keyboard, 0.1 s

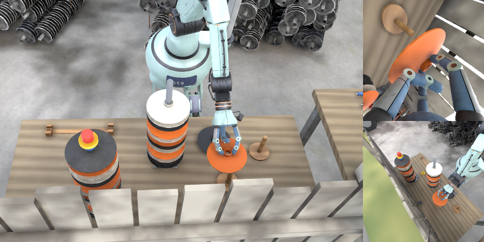R 245 1141 718, 12 61 -78, 9 -79 -61, 33, tips 0 28 102, 23 10 150, -19 7 148. Base. Camera 1335, 6 80 59, 100 -7 0

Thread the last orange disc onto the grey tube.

> a5 r18 w1 q3 x15
